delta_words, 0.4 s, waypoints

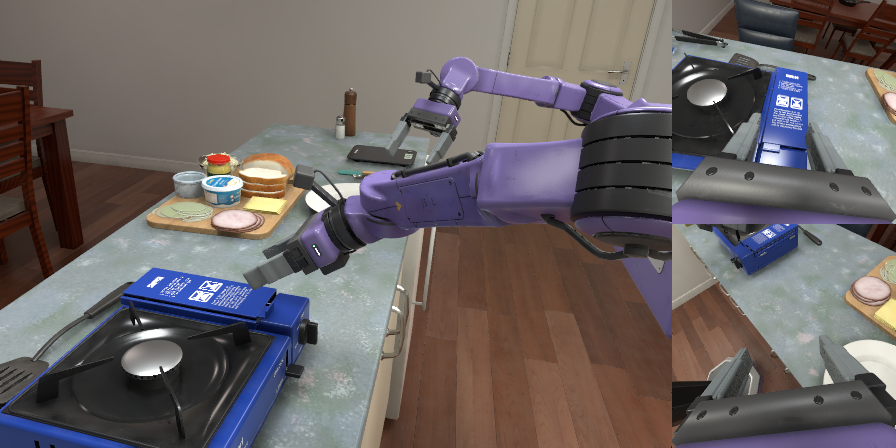R 172 313 1112, -49 72 -50, -73 -3 68, 94. L -83 366 692, -79 57 21, 25 0 97, 63. Camera 522, 2 39 92, 100 -5 0

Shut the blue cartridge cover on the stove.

R down 1 tipaway 0 L right 66 up 44 near 6 tipaway 0 open 31
